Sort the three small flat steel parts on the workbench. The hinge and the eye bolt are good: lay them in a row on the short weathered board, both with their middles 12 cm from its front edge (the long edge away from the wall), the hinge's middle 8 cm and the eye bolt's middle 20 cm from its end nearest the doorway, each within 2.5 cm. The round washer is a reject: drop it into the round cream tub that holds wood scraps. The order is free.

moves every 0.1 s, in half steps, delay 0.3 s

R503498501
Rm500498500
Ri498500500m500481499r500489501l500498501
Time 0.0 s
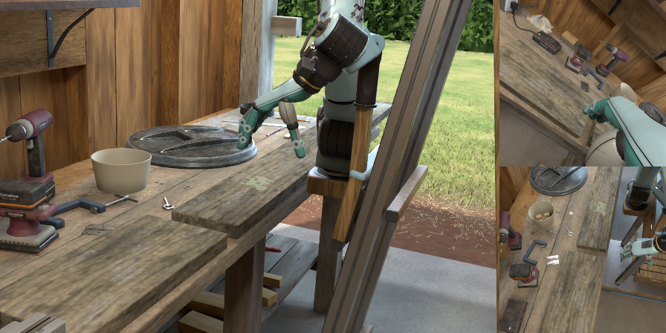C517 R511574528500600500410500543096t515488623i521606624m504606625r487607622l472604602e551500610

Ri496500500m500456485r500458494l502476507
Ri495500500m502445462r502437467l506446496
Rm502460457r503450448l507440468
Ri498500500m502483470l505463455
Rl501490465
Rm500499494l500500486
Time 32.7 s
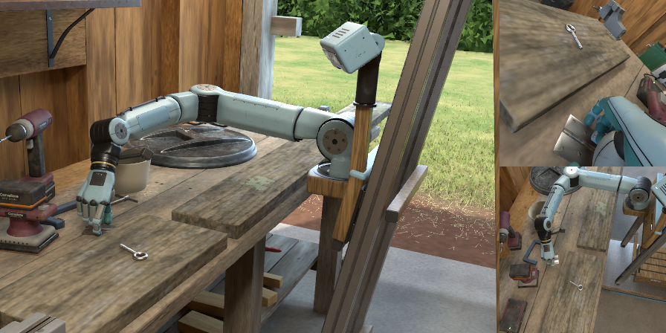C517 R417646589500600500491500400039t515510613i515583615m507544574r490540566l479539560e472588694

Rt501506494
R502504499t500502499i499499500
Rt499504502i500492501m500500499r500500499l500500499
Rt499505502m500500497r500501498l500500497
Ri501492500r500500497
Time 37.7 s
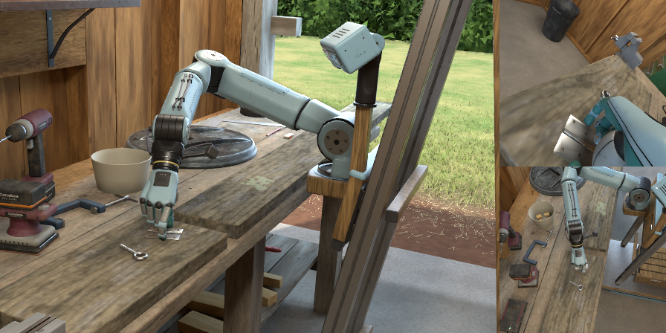C517 R458636566500600500491500400038t514511614i515583614m507545563r490543556l477541551e474562685

R502384499t502499503m500499507r500499506l501499506e519462506
R502380499t503500501i500500501m500500505e520460504
R504386500t503499500m500500504r500499503l500499504e519462502
R503402501t499499500r500500502l500500502
R504424500r500500502l500500501
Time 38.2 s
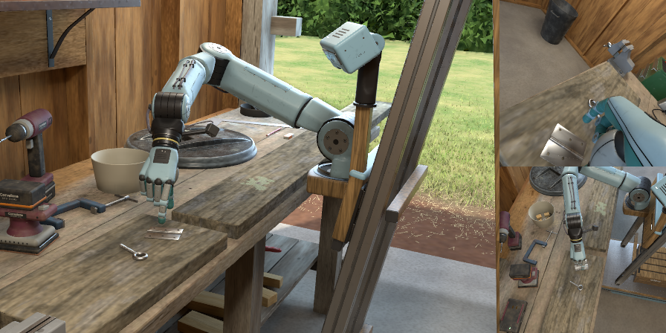C517 R458619566500600500491500400048t515504624i515591625m507543571r490540562l479540556e477555686

R502452499
hold
hold
hold
hold
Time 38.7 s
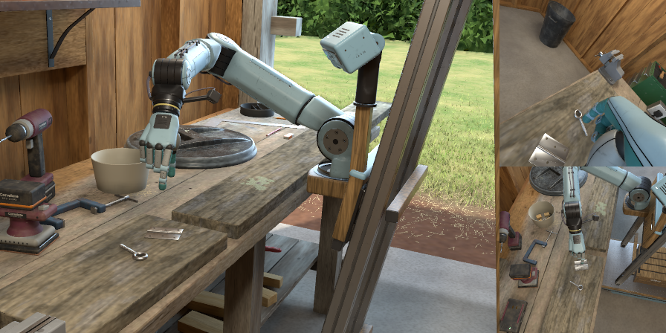C517 R458603566500600500491500400049t515503624i515591625m507543574r490540565l479539559e480550686

hold
Rr500500501
hold
hold
hold
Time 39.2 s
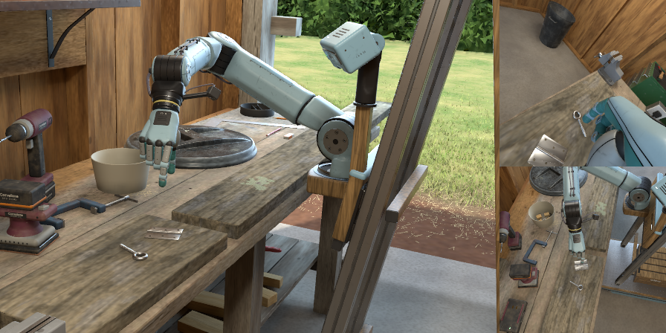C517 R458602566500600500491500400049t515503624i515591625m507543574r490540565l479539559e480550686

hold
hold
hold
hold
hold
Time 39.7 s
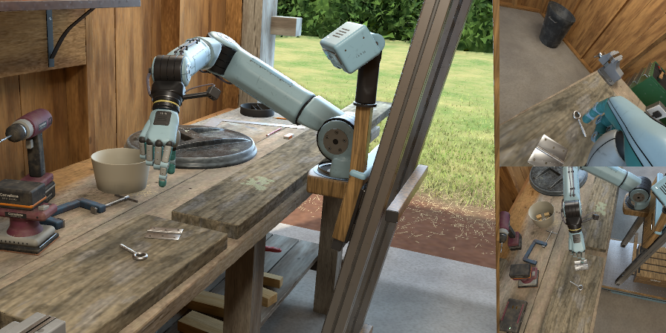C517 R458602566500600500491500400049t515503624i515591625m507543574r490540566l479539559e480550686

done
